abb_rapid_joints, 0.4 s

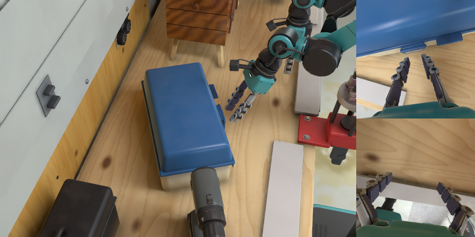R joints 0 32 150 0 90 0, 486 -178 62, 0 0 -100, 0 -100 0, 116. L joints -12 36 143 -16 70 40, 628 116 94, 39 18 -90, 42 -91 0, 35. Torso joints 458. Camera 577 949 1004, 17 -64 -75, -97 -24 -2
T_ROB_R: MoveAbsJ [0.0,32.4,150.2,0.0,89.9,0.0], vmax, fine, tool0;
T_ROB_R: g_MoveTo 116.0;
T_ROB_L: MoveAbsJ [-12.3,36.4,143.2,-16.1,69.8,40.1], vmax, fine, tool0;
T_ROB_L: g_MoveTo 35.0;
Set_torso [457.6];

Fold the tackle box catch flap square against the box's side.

T_ROB_R: MoveAbsJ [0.0,32.5,150.2,0.0,90.0,0.0], vmax, fine, tool0;
T_ROB_L: MoveAbsJ [-11.6,30.6,134.0,-9.7,77.0,37.5], vmax, fine, tool0;
T_ROB_L: g_MoveTo 108.9;
